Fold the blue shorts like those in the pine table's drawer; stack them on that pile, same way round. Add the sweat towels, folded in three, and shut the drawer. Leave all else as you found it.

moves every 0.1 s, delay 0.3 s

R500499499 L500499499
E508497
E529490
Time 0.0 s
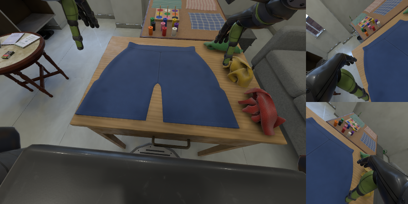C559 R558561337500600499509501600096t515488623i521606624m504606625r487607622l472604602e619541280 L451547339500600501491501400096t515512623i521394624m504394625r487393622l472396602e383532290 E505560

E559480
E592470
E621461
E641454
E652450
E651450
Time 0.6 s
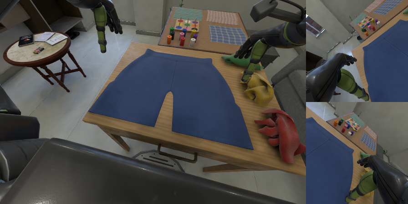C554 R583563317500600499535501594096t515488623i521606624m504606625r487607622l472604602e627543245 L480549347500600500465501406096t515512623i521394624m504394625r487393622l472396602e402534317 E521555

E640453
E619460
E590470
E555482
hold
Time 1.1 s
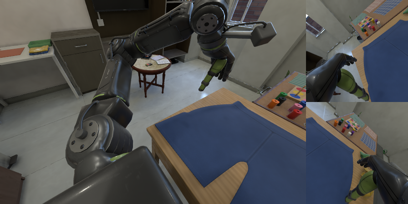C540 R618568230499600500591501541096t515488623i521606624m504606625r487607622l472604602e598547149 L567554325501600500409501459096t515512623i521394624m504394625r487393622l472396602e490539359 E565540

hold
hold
hold
hold
hold
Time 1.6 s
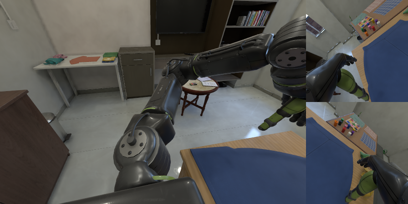C535 R614569200499600500598501517096t515488623i521606624m504606625r487607622l472604602e575549126 L588555304501600500401501483096t515512623i521394624m504394625r487393622l472396602e522540356 E580535

E499500
E492500
E476500
E454500
E430500
E407500
E385500
E366500
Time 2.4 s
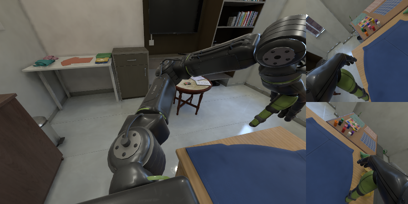C535 R617569214499600500596501529096t515488623i521606624m504606625r487607622l472604602e587549135 L579555314501600500404501471096t515512623i521394624m504394625r487393622l472396602e507540358 E573535

E349500
E335500
E325500
E319500
E317500
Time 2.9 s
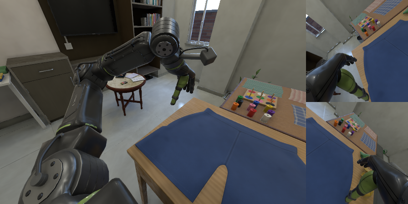C535 R601569290499600499557501582096t515488623i521606624m504606625r487607622l472604602e626549210 L508555345501600500443501418096t515512623i521394624m504394625r487393622l472396602e425540335 E535535

E318500
E323500
E332500
E344500
E360500
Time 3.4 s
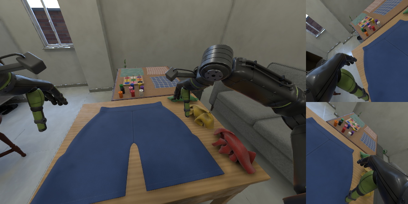C535 R505569347500600499464501593096t515488623i521606624m504606625r487607622l472604602e586549323 L409555301500600501536501407096t515512623i521394624m504394625r487393622l472396602e370540226 E478535

E379500
E401500
E424500
E449500
hold
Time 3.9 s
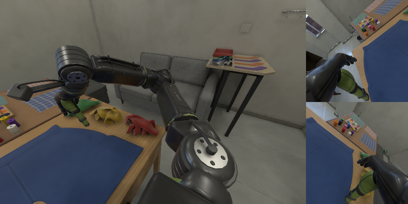C535 R420569316501600499408501540096t515488623i521606624m504606625r487607622l472604602e493549357 L385555215500600501592501460096t515512623i521394624m504394625r487393622l472396602e411540135 E433535

hold
hold
hold
hold
hold
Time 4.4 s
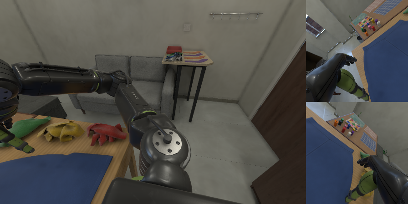C535 R402569296501600500402501518096t515488623i521606624m504606625r487607622l472604602e465549352 L391555189499600500598501482096t515512623i521394624m504394625r487393622l472396602e434540118 E420535

hold
E504501
E520504
E548509
E580515
E611521
E635526
E650528
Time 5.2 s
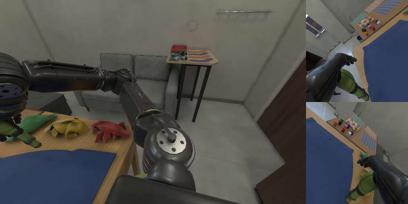C536 R410569307501600500404501529096t515488623i521606624m504606625r487607622l472604602e479549355 L387555202499600500596501471096t515512623i521394624m504394625r487393622l472396602e422540126 E427536

E656529
E652528
E638526
E615522
E584516
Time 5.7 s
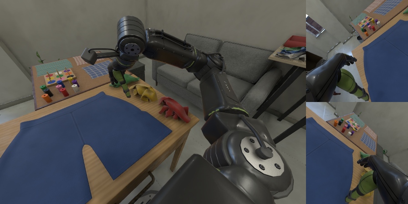C544 R487566348500600499449501586096t515488623i521606624m504606625r487607622l472604602e570546337 L398552287500600501551501414096t515512623i521394624m504394625r487393622l472396602e372537207 E469544

E550509
hold
hold
hold
hold
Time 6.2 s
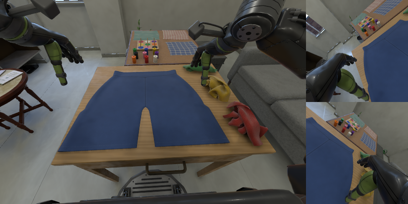C550 R547564340500600499499501600096t515488623i521606624m504606625r487607622l472604602e614544289 L440550331500600501501501400096t515512623i521394624m504394625r487393622l472396602e378535275 E499550

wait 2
B499500500
B493500500
B482500500
B469500500
B457500500
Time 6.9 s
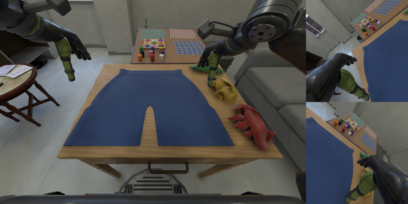C550 R548564340500600499500501600096t515488623i521606624m504606625r487607622l472604602e615544287 L441550332500600500500500400096t515512623i521394624m504394625r487393622l472396602e378535276 E500550

B448500500
B441500500
B437500500
B437500500
B439500500
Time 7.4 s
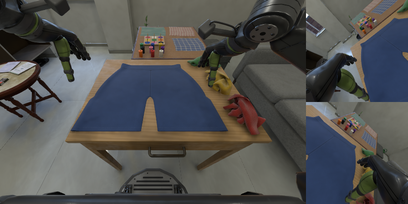C550 R549564339500600499500501600096t515488623i521606624m504606625r487607622l472604602e615544284 L441550331500600501500501400096t515512623i521394624m504394625r487393622l472396602e378535273 E500550

B443500500
B451500500
B460500500
B472500500
B485500500
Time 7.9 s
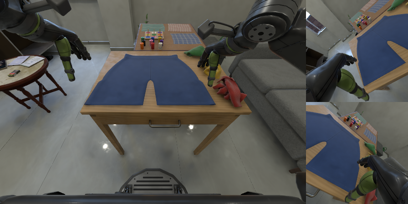C550 R549564340500600499500501600096t515488623i521606624m504606625r487607622l472604602e615544286 L441550332500600501500501400096t515512623i521394624m504394625r487393622l472396602e378535275 E500550

hold
hold
hold
hold
hold
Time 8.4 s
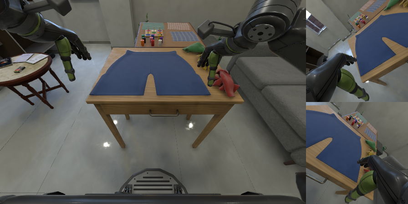C550 R549564340500600499500501600096t515488623i521606624m504606625r487607622l472604602e615544289 L441550332500600501500501400096t515512623i521394624m504394625r487393622l472396602e378535277 E500550

hold
hold
hold
R500498499 L500498499
R500493499e500494500 L500493499e500494500
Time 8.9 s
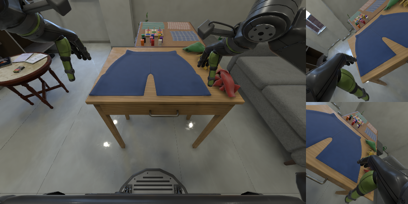C550 R548564340500600499500501600096t515488623i521606624m504606625r487607622l472604602e615544288 L441550332500600501500501400096t515512623i521394624m504394625r487393622l472396602e378535277 E500550

R500486499e500487500 L500486499e500487500
R500480499e500481500 L501480499e500481500
R500476499e499479501 L501476499e501478501
R500473499e499477501 L500472499e501477501
R500477499e500478500 L500476499e500479500
R500480499e500480500 L500480499e500480500
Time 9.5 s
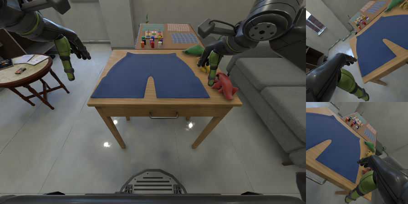C550 R548563340500600499500501600096t515488623i521606624m504606625r487607622l472604602e614544288 L441549332500600501500501400096t515512623i521394624m504394625r487393622l472396602e379535277 E500550

R501478499e500480500 L500479499e500480500
R501479499e500480500 L500478499e500480500
R500479499e500480500 L500479499e500480500
R500479499e500480500 L500479499e500480500
R500479499e500480500 L500480499e500480500
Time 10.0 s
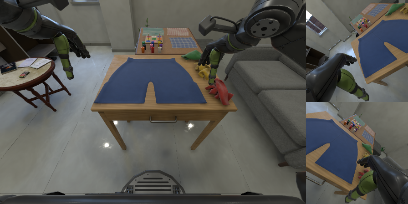C550 R549562340500600499500501600096t515488623i521606624m504606625r487607622l472604602e614544288 L441548332500600501500501400096t515512623i521394624m504394625r487393622l472396602e379536277 E500550

R500479499e500480500 L500479498e500480500
R500480499e500480500 L501479498e500480500
R500480499e500481500 L501480499e500480500
R501480498e500481500 L500480499e500481500
R501483499e501482499 L500483499e499482499
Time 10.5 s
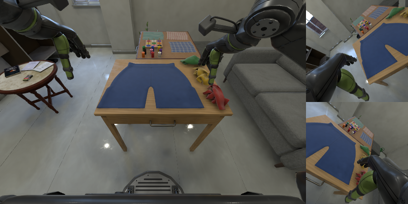C550 R548562340500600499500501600096t515488623i521606624m504606625r487607622l472604602e614543288 L441548332500600501500501400096t515512623i521394624m504394625r487393622l472396602e379534277 E500550

R500489499e501486499 L500489499e499486499
hold
hold
hold
hold
